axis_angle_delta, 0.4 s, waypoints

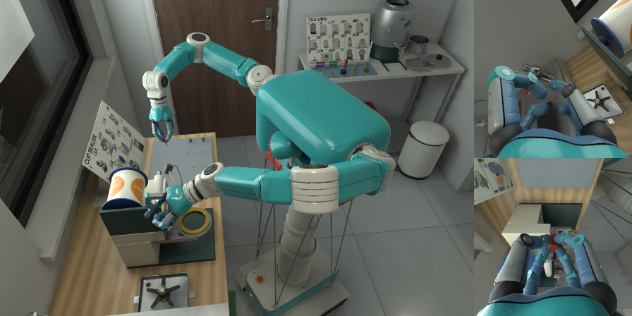R 426 -343 335, 13 27 -95, -37 91 21, 10, tips 0 -11 122, 12 0 123, 0 12 122, -11 0 123. L 605 45 428, 87 -26 -41, -31 -95 -5, 6, tips 0 0 123, 19 0 91, 0 -19 91, -19 0 91. Base. Camera 660 669 1190, -34 -63 -70, -87 49 -3

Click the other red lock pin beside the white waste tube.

right position: 6.2 8.8 1.3; rotation: -0.97 0.24 -0.02 0.8; gripper: 0.0; thumb: 0.0 1.9 -1.2; index: -3.0 0.0 -2.2; middle: 0.0 -3.0 -2.2; ring: 3.0 0.0 -2.3
left position: 0.0 0.0 0.0; gripper: 0.6; thumb: 0.0 0.0 0.0; index: 0.0 0.0 0.0; middle: 0.0 0.0 0.0; ring: 0.0 0.0 0.0
base: 0.0 0.0 0.0
